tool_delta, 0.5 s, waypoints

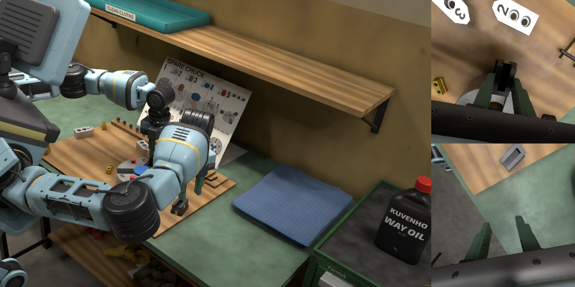R 14 733 988, 0 100 -1, 80 0 60, 41. L -103 810 1286, 0 100 -1, 92 0 -39, 29. Base. Camera 893, 6 50 86, 99 -11 0

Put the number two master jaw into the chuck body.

R500500500 L477500499500500500472 B500500500
